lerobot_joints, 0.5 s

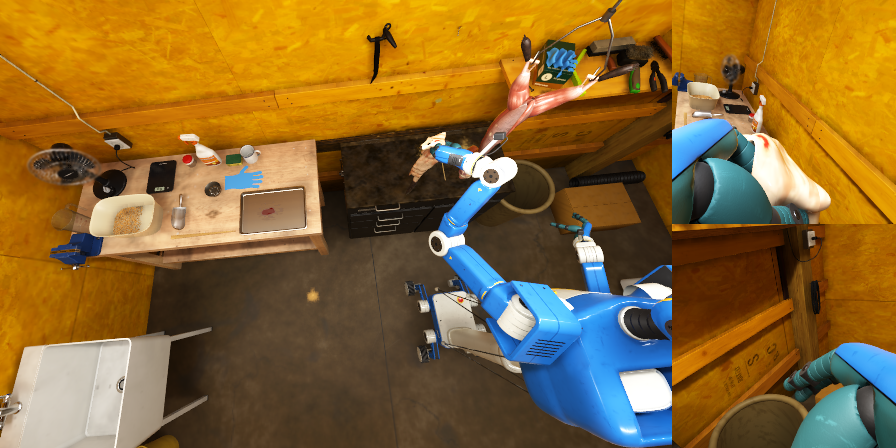R joints -29 8 -1 126 -24 -47 102, 435 -344 1047, 74 19 -65, 25 -97 0, 96, tips 15 -12 123, 21 106 124, 4 106 125. L joints 52 24 6 111 -16 -109 91, 655 328 1487, 83 -8 -55, -10 -99 0, 0, tips 16 -40 124, 22 -50 126, 4 -46 124. Torso joints 858. Base. Camera 176 685 2231, 31 3 -95, -11 -99 -6
{"right_j1.pos": -29.0, "right_j2.pos": 8.0, "right_j3.pos": -0.5, "right_j4.pos": 126.3, "right_j5.pos": -23.7, "right_j6.pos": -47.3, "right_j7.pos": 101.5, "right_grip.pos": 100, "right_thumb_x.pos": 15.0, "right_thumb_y.pos": -12.0, "right_thumb_z.pos": 123.1, "right_index_x.pos": 21.2, "right_index_y.pos": 105.6, "right_index_z.pos": 124.2, "right_middle_x.pos": 4.1, "right_middle_y.pos": 106.3, "right_middle_z.pos": 125.3, "left_j1.pos": 51.8, "left_j2.pos": 24.0, "left_j3.pos": 5.5, "left_j4.pos": 111.4, "left_j5.pos": -16.3, "left_j6.pos": -109.3, "left_j7.pos": 90.6, "left_grip.pos": 0, "left_thumb_x.pos": 16.2, "left_thumb_y.pos": -40.2, "left_thumb_z.pos": 124.3, "left_index_x.pos": 22.1, "left_index_y.pos": -50.3, "left_index_z.pos": 125.7, "left_middle_x.pos": 3.7, "left_middle_y.pos": -45.6, "left_middle_z.pos": 124.4, "t1.pos": 857.5, "forward.pos": 0.0, "left.pos": 0.0, "turn_left.pos": 0.0}

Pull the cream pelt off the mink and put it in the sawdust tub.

{"right_j1.pos": -28.9, "right_j2.pos": 7.8, "right_j3.pos": -0.7, "right_j4.pos": 126.4, "right_j5.pos": -24.0, "right_j6.pos": -47.4, "right_j7.pos": 101.5, "right_grip.pos": 100, "right_thumb_x.pos": 15.0, "right_thumb_y.pos": -12.0, "right_thumb_z.pos": 123.1, "right_index_x.pos": 21.2, "right_index_y.pos": 105.6, "right_index_z.pos": 124.3, "right_middle_x.pos": 4.0, "right_middle_y.pos": 106.3, "right_middle_z.pos": 125.3, "left_j1.pos": 51.6, "left_j2.pos": 24.1, "left_j3.pos": 5.8, "left_j4.pos": 111.3, "left_j5.pos": -16.1, "left_j6.pos": -109.0, "left_j7.pos": 90.6, "left_grip.pos": 0, "left_thumb_x.pos": 20.8, "left_thumb_y.pos": -79.0, "left_thumb_z.pos": 102.5, "left_index_x.pos": 17.1, "left_index_y.pos": -21.8, "left_index_z.pos": 109.5, "left_middle_x.pos": 5.6, "left_middle_y.pos": -33.7, "left_middle_z.pos": 117.6, "t1.pos": 857.6, "forward.pos": 6.0, "left.pos": 30.8, "turn_left.pos": 0.2}
